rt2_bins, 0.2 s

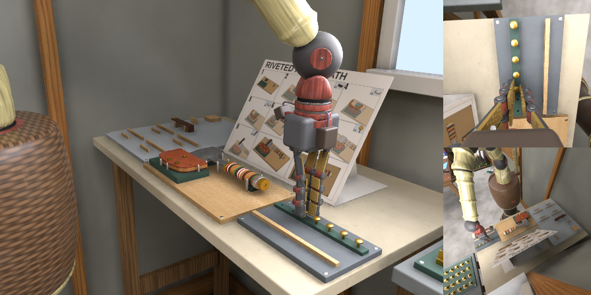R 510 -423 32, 0 0 -100, -100 6 0, 10. Base. Camera -28 -859 371, 58 75 -32, 79 -61 0

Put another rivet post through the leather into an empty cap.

0 128 128 128 128 128 128 241 128 128 128
